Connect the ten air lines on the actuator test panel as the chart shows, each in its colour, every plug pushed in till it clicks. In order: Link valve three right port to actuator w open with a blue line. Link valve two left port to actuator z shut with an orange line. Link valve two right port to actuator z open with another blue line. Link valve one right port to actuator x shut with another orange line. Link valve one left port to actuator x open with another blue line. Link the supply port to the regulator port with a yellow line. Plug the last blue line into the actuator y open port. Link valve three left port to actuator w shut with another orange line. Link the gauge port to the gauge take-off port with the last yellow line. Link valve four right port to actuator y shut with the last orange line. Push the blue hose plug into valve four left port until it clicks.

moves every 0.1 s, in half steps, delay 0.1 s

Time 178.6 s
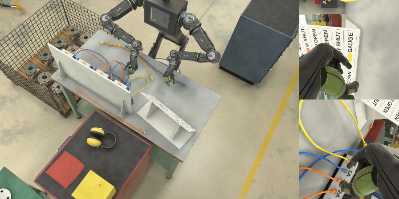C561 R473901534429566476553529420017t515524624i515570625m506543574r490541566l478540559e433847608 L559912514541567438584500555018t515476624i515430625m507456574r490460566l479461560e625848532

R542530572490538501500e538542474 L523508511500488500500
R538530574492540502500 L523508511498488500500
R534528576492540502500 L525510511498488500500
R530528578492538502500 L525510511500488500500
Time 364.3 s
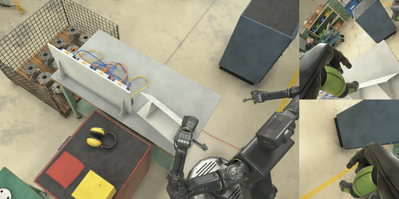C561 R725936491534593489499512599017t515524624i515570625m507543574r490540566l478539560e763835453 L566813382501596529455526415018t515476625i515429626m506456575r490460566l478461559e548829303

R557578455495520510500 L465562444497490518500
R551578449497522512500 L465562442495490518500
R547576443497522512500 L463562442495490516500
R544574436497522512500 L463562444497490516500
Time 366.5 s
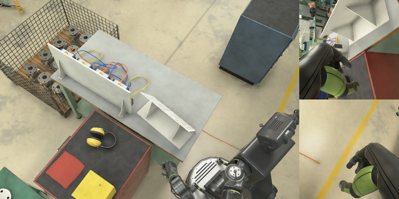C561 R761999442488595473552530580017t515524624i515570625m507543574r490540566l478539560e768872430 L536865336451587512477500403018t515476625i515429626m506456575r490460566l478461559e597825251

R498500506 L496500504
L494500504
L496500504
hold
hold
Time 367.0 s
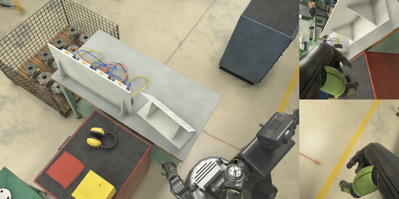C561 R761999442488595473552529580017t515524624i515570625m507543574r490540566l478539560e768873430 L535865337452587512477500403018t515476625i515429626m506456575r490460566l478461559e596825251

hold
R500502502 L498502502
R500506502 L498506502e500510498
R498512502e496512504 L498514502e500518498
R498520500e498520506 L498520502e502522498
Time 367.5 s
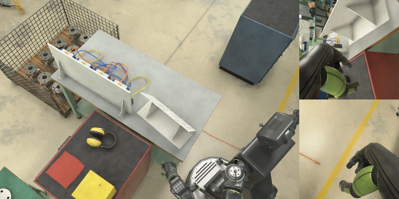C561 R761999443488595473552529580017t515524624i515570625m507543574r490540566l478539560e768873429 L535865337451587512477500403018t515476625i515429626m506456575r490460566l478461559e596825251

R500526502e500528502 L500528502e502528500
R500532500e502532500 L500532500e502534498
R500538500e500538500 L500538500e502540500
R498544500e498544498 L498544502e502542500
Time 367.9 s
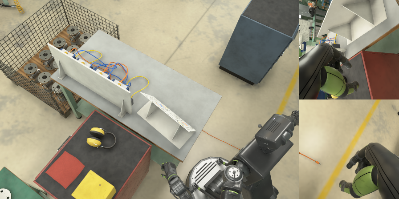C561 R761999443488595473552529580017t515524624i515570625m507543574r490540566l478539560e767879430 L535871337451587512477500403018t515476625i515429626m506456575r490460566l478461559e596831251

R498548502e496550496 L498550502e502540500
R500546502e498548496 L498548502e502540500
R500542502e500544498 L498542502e502542500
R500542500e500544500 L498542502e502542500
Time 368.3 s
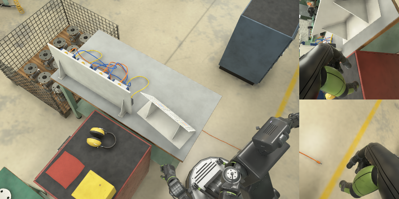C561 R761999442488595473552530580017t515524624i515570625m507543574r490540566l478539560e767889429 L535882337452587512477500403018t515476625i515429626m506456575r490460566l478461559e596840251

R500542500e500542500 L498542502e502544500
R500540502e500540500 L498540502e502544498
R500538502e500540500 L500540502e502540498
R500538500e500540500 L500540502e502540498
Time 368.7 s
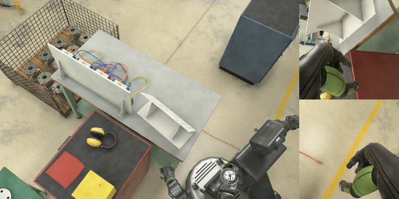C561 R761999442488595473552530580017t515524624i515570625m507543574r490540566l478539560e767898429 L535891337451587512477500403018t515476625i515429626m506456575r490460566l478461559e596849251

R500536500e502538500 L498538502e502540498
R498538502e500540500 L498538502e502540500
R498540502e500542500 L498540502e502540498
R498540500e502540500 L500538502e504542498
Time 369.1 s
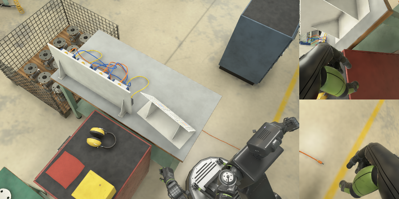C561 R761999443488595473552529580017t515524624i515570625m507543574r490540566l478539560e767907429 L535899337452587512477500403018t515476625i515429626m506456575r490460566l478461559e596858251

R500540500e502542500 L500542502e504544498
R500544500e500544498 L498544502e504544498
R500542500e500544498 L498542502e502544498
R500540502e500540500 L498540502e502542498
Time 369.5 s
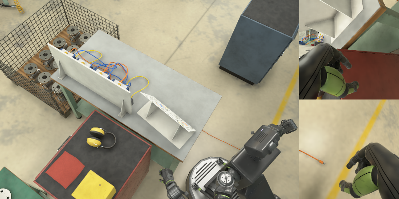C561 R761999442488595473552529580017t515524624i515570625m507543574r490540566l478539560e767916429 L535909337451587512477500403018t515476625i515429626m506456575r490460566l478461559e596867251

R500542502e500542500 L500544502e504540498
R498542500e500544500 L500544502e504542498
R498542500e500544498 L498542500e504544498
R500540500e500542498 L498540500e502544498
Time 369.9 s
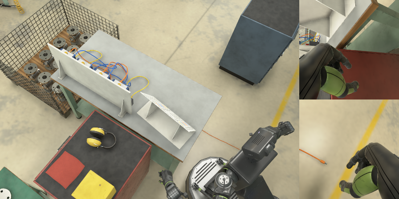C561 R761999442488595473552530580017t515524624i515570625m507543574r490540566l478539560e767926429 L535918337452587512477500403018t515476625i515429626m506456575r490460566l478461559e596876251

R500540500e500540498 L498540502e502540498
R500538502e500540500 L500538502e502538498
R500538502e500540500 L500538502e504540498
R500538500e502538500 L498538502e504540498
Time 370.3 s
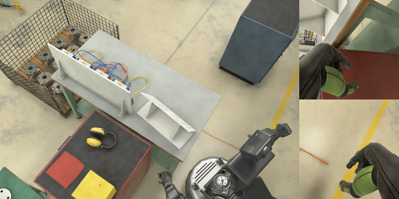C561 R761999442488595473552530580017t515524624i515570625m507543574r490540566l478539560e767934429 L535927337452587512477500403018t515476625i515429626m506456575r490460566l478461559e596885251

R500540500e502540500 L498542502e502542498
R500542500e500542500 L498542502e504544498
R500542502e500544500 L500542502e504544498
R500542502e500542500 L500542502e504544498
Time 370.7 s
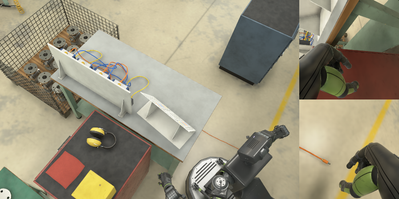C561 R761999442488595473552530580017t515524624i515570625m507543574r490540566l478539560e767943429 L535936337451587512477500403018t515476625i515429626m506456575r490460566l478461559e596894251

R500540500e500542500 L500542500e504542498
R500538500e500540498 L498540500e504540498
R498538500e502538498 L498538502e504540498
R498542500e500542498 L498542502e502542498
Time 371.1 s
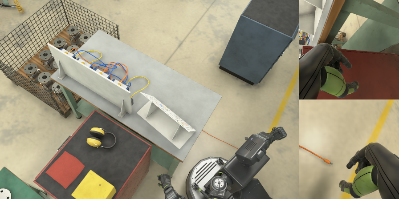C561 R761999443488595473552529580017t515524624i515570625m507543574r490540566l478539560e767952429 L535945337451587512477500403018t515476625i515429626m506456575r490460566l478461559e596903251

R500540500e500542500 L500542502e504542498
R500540500e500542500 L498540502e504542498
R500540500e500542500 L498540502e504542498
R500540502e500540500 L500540500e504542498
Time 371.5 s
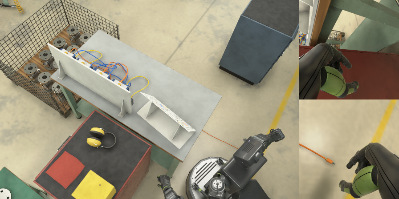C561 R761999442488595473552529580017t515524624i515570625m507543574r490540566l478539560e767961429 L535954337451587512477500403018t515476625i515429626m506456575r490460566l478461559e596912251

R500538502e502538500 L500538500e504540498
R500532500e504534502 L500532502e504542498
R500526500e506528504 L498528502e502540500
R500520502e504520502 L498520502e502528498
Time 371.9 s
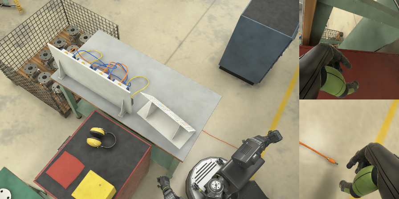C561 R761999442488595473552530580017t515524624i515570625m507543574r490540566l478539560e767969430 L535962337451587512477500403018t515476625i515429626m506456575r490460566l478461559e596921251

R498512500e500514500 L500514500e504516498
R498506500
L498504502
R500502500 L498502502
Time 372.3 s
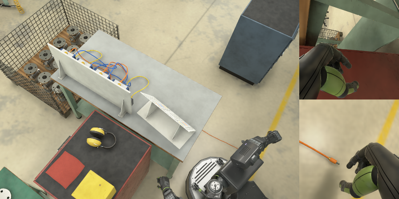C561 R761999443488595473552529580017t515524624i515570625m507543574r490540566l478539560e768972430 L535965337451587512477500403018t515476625i515429626m506456575r490460566l478461559e596925251

hold
hold
hold
R500506500e502506500 L500506502e504506498
R500518500e502520500 L500520502e504520498
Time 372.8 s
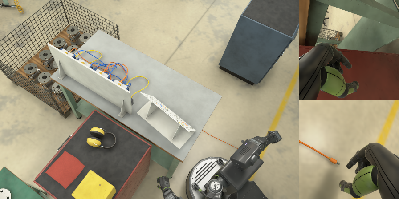C561 R761999443488595473552529580017t515524624i515570625m507543574r490540566l478539560e767973430 L535965337451587512477500403018t515476625i515429626m506456575r490460566l478461559e596925251

R498530500e500530500 L500532500e504534498
R500532500e500534500 L498532500e504536498
R500524500e500526500 L498524502e502526498
hold
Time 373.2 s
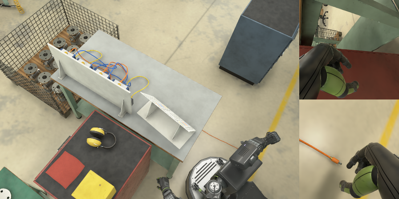C561 R761999442488595473552530580017t515524624i515570625m507543574r490540566l478539560e767978430 L535971337451587512477500403018t515476625i515429626m506456575r490460566l478461559e596931251

hold
hold
hold
R500506504500500496500
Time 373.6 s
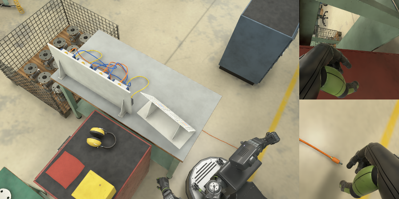C561 R761999442488595473552529580017t515524624i515570625m507543574r490540566l478539560e767979430 L535972337451587512477500403018t515476625i515429626m506456575r490460566l478461559e596932251

R500514508502498492500
R499524514505496486500
R499534520507494480500
R499540524507494476500
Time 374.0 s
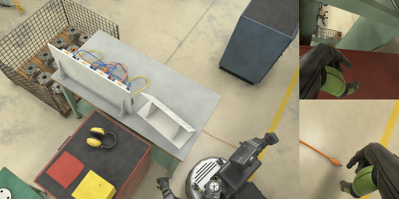C561 R761999444494596474553525581017t515524624i515570625m507543574r490540566l478539560e765983429 L535972337451587512477500403018t515476625i515429626m506456575r490460566l478461559e596932251

R499542524507494474500
R501540524507494476500
R499538522507494478500
R499528518507494482500
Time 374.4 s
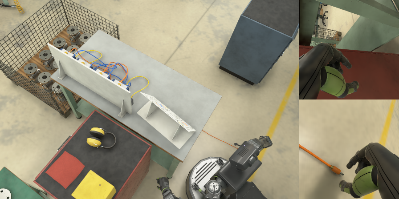C561 R762999449511597480552512585017t515524624i515570625m507543574r490540566l478539560e757995426 L535972337452587512477500403018t515476625i515429626m506456575r490460566l478461559e596932251

R497518510505496488500
hold
R500502502
hold
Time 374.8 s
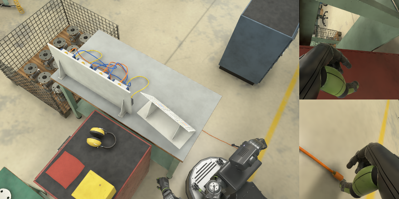C561 R762999452520596483550504586017t515524624i515570625m507543574r490540566l478539560e750999424 L535972337452587512477500403018t515476625i515429626m506456575r490460566l478461559e596932251

hold
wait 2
R500500498
hold
hold
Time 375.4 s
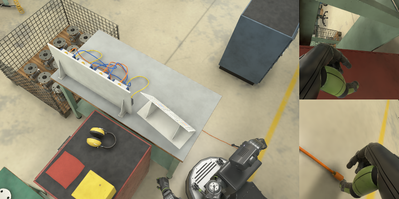C561 R762999452520596483550504586017t515524624i515570625m507543574r490540566l478539560e750999424 L535972337452587512477500403018t515476625i515429626m506456575r490460566l478461559e596932251

hold
R500508500502500498500
R500516498
R498520498502500498500
R500520498
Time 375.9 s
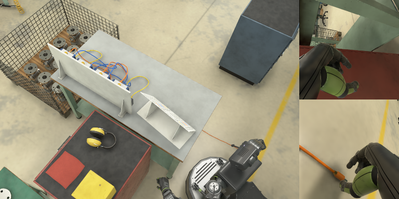C561 R762999452521596484550503586017t515524624i515570625m507543574r490540566l478539560e748999423 L535972337452587512477500403018t515476625i515429626m506456575r490460566l478461559e596932251

R498522498
R500518500
R500514500
R500510500
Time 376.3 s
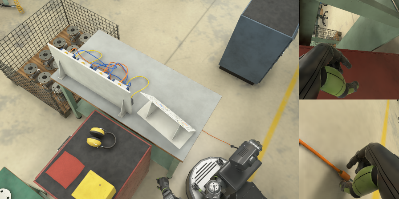C561 R762999451522596485550502586017t515524624i515570625m507543574r490540566l478539560e741999420 L535972337452587512477500403018t515476625i515429626m506456575r490460566l478461559e596932251

hold
hold
hold
R500500500t500505500i500495500
hold
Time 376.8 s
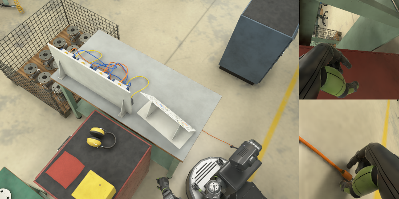C561 R762999451522596485550502586017t515524624i515570625m507543574r490540566l478539560e739999420 L535972337452587512477500403018t515476625i515429626m506456575r490460566l478461559e596932251

Ri500495500
Rt499504500i500494500
Ri500495500
Rt500504500i501494500
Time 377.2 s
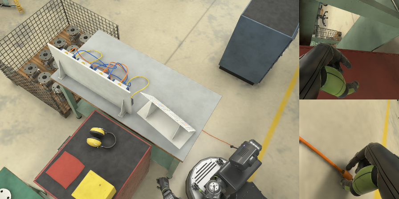C561 R762999451522596485550502586009t515530624i515564626m507543574r490540566l478539560e739999420 L535972337452587512477500403018t515476625i515429626m506456575r490460566l478461559e596932251

Rt501504500i501494500
Rt501504500i501494500
Rt500502499i500497499
Rt501506498i501493497m500500498r500500498l501501499
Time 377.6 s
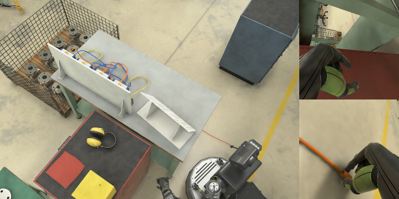C561 R762999451522596485550502586003t515533625i516559626m507543574r490540566l478539560e739999420 L535972337452587512477500403018t515476625i515429626m506456575r490460566l478461559e596932251

Rt501511496i502489495m500500497r500500497l501500497
Rt501512496m500500497r500500497l501500497
Ri502489496m500500497r500500497l501500497
Rm500500497r500500497l501501497
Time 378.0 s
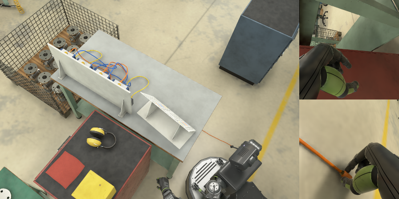C561 R762999451522596485550502586002t515533624i516557625m507543572r490540564l479539557e739999420 L535972337452587512477500403018t515476625i515429626m506456575r490460566l478461559e596932251

Rt501511497m500500497r500500497
Rm500500497r500500497l500500498
Rm500500497r500501497l500500498
R500498500t502514496i502486495m500500497l500500498
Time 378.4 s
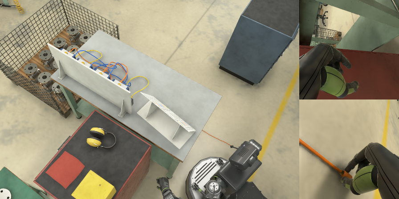C561 R762999451522596485550502586002t515534624i516557625m507544568r490540560l479540554e739999420 L535972337452587512477500403018t515476625i515429626m506456575r490460566l478461559e596932251

R500494500t502515495i502485495m500500497r500501498l500501498
R502484502
R502474502500500498500m500501498r500501498l500501499
R500464504498500494500
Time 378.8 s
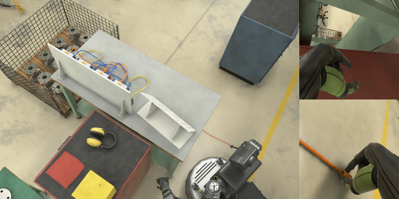C561 R762999451522596485550502586001t515534624i516557625m507544564r490541557l479541552e741999420 L535972337452587512477500403018t515476625i515429626m506456575r490460566l478461559e596932251

R500456506495498488500
R499450510489496481500i503485494r499502499l500501500e532464536
R499446510485494475500
R499444512486492471500
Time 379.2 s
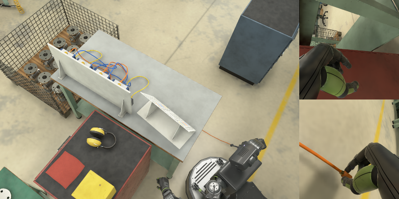C561 R762999453530594482549501587002t515534624i516557626m507545563r490542556l478541551e750999425 L535972337451587512477500403018t515476625i515429626m506456575r490460566l478461559e596932251

R499444512486492469500
R497444514484492467500
R499442516484490467500
R501438516486488469500
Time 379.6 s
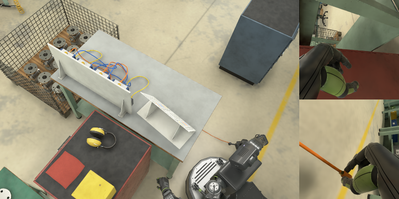C561 R763999455552582475544500590002t515534624i517557626m507545563r490543556l478542551e752996432 L535972337452587512477500403018t515476625i515429626m506456575r490460566l478461559e596932251

R503432520490486469500
R503428520492484469500
R505424522492480471500e510468529
R507422524492478471500
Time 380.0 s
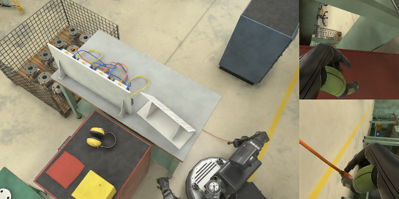C561 R764999459571566475534498594002t515534624i517557626m507545563r490543556l478542551e753992436 L535972337451587512477500403018t515476625i515429626m506456575r490460566l478461559e596932251

R507420524492480471500
R505424522491480473500
R505432520493482476500
R505448516495486480500
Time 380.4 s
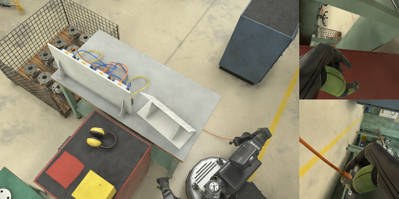C561 R765999464586549484519499598002t515534624i517557626m507545563r490543556l478542551e756984442 L535972337451587512477500403018t515476625i515429626m506456575r490460566l478461559e596932251

R503466510497492486500t503515495
R502482504498496492500
hold
hold
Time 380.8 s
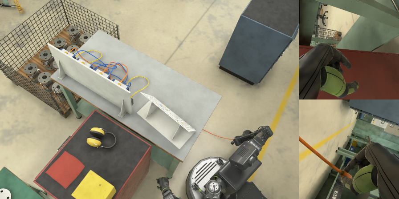C561 R767999466592539490511500599002t515534624i517557626m507545563r490543556l478542551e757981444 L535972337451587512477500403018t515476625i515429626m506456575r490460566l478461559e596932251

R500500502
hold
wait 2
R500496500 L500496500
R500490500e500488504 L500490500e504490498
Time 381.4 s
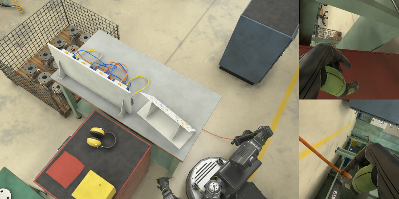C561 R767999466592539490511500599002t516534624i517557625m507545563r490543556l478542551e757981444 L535972337452587512477500403018t515476625i515429626m506456575r490460566l478461559e596932251

R500482500e498480502 L500484502e504480498
R500476502e498474500 L498478502e502474498
R500472500e500472500 L498472502e502472498
R500466500e502466500 L498464500e502466498
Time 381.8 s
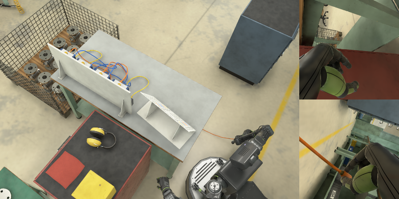C561 R767999466592539490511500599002t516534624i517557625m507545563r490543556l478542551e757977444 L535968337451587512477500403018t515476625i515429626m506456575r490460566l478461559e596929251

R500458500e502458500 L500458500e502462498
R500452500e502452500 L500452502e502458498
R498448500e504448502 L500448502e502456500
R500452502e504452502 L498452502e502458500
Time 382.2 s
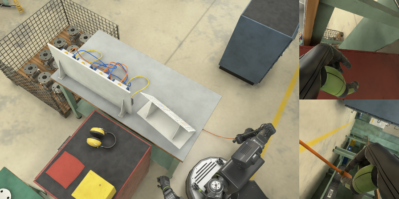C561 R767999466592539490511500599002t516534624i517557625m507545563r490543556l478542551e757968444 L535958337451587512477500403018t515476625i515429626m506456575r490460566l478461559e596921251

R500456502e502456500 L498458500e502460498
R500458500e500458500 L500460500e502458498
R498458500e500458500 L500458502e502458498
R498458500e502458500 L498458502e502458500
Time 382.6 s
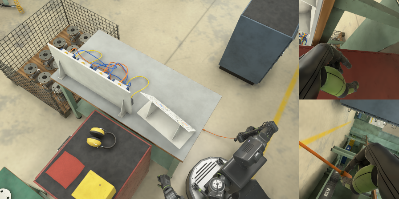C561 R767999466592539490511500599002t516534624i517557625m507545563r490543556l478542551e758959445 L535949337451587512477500403018t515476625i515429626m506456575r490460566l478461559e596911251

R500460500e502460500 L498460502e502462500
R500462500e502460500 L500462500e502464498
R500462500e500460500 L500462502e502464498
R500458502e500458500 L498458502e502460498
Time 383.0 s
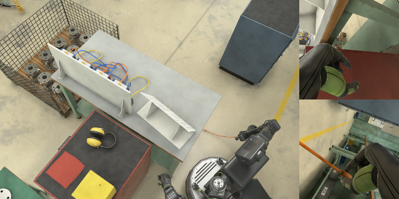C561 R767999466592539490511500599002t516534624i517557625m507545563r490543556l478542551e758950445 L535940337451587512477500403018t515476625i515429626m506456575r490460566l478461559e596903251

R500458502e502458500 L498458502e502458498
R500462500e500462498 L500464500e504460498
R500460500e500460498 L500462500e504460498
R498454500e502454500 L498454502e502458498
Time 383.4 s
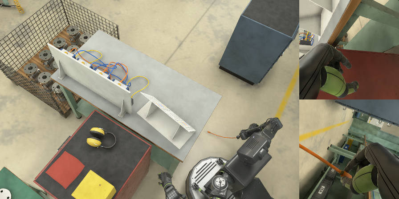C561 R767999466592539490511500599002t516534624i517557625m507545563r490543556l478542551e758942445 L535932337452587512477500403018t515476625i515429626m506456575r490460566l478461559e596894251

R498456502e502456502 L498456502e502458500
R500462502t503515495i501486494e500462500 L498462502e502462500
R500462500e500462500 L498462502e502464498
R500460500e500460500 L500460502e502462498
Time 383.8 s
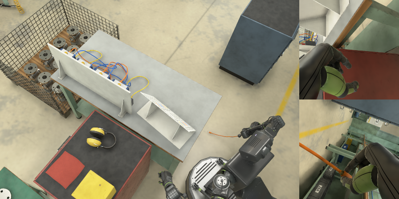C561 R767999466592539490511500599002t516534624i516557625m507545563r490543556l478542551e758933445 L535923337451587512477500403018t515476625i515429626m506456575r490460566l478461559e596886251

R500460502e500458500 L500460500e504460498
R500460502e500458498 L498460500e504458498
R498458500e500456500 L498458502e502458500
R498456500e502456500 L498458502e502458500
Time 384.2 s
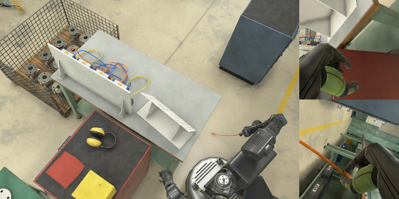C561 R767999466592539490511500599002t517534624i516557625m507545563r490543556l478542551e758924445 L535914337451587512477500403018t515476625i515429626m506456575r490460566l478461559e596877251

R500460500e502460500 L500460502e502460500
R500462500e502460500 L500462502e502464498
R500460502e500460500 L500462502e502464498
R500460502e500460498 L498462502e502460498
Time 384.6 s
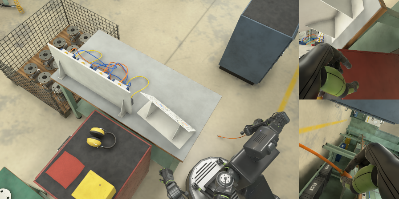C561 R767999466592539490511500599002t517534624i516557625m507545563r490543556l478542551e758916445 L535906337451587512477500403018t515476625i515429626m506456575r490460566l478461559e596868251

R500460500e500460498 L498460502e502458500
R498458500e500458500 L498458502e502458500
R498458502e500456500 L500456500e502460498
R500456502e500456500 L500456500e502458498
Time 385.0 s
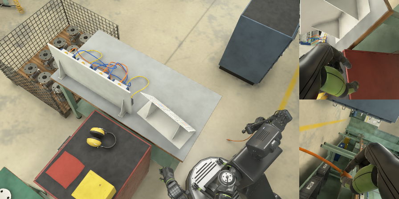C561 R767991466592539490511500599002t517534624i516557625m507545563r490543556l478542551e758907445 L535897337451587512477500403018t515476625i515429626m506456575r490460566l478461559e596860251

R500454500t501515495e502454500 L498456502e502456500
R498458500e502458500 L498458502e502456500
R498462500e500462500 L498462502e502462500
R500464502e500462500 L500464502e502464498
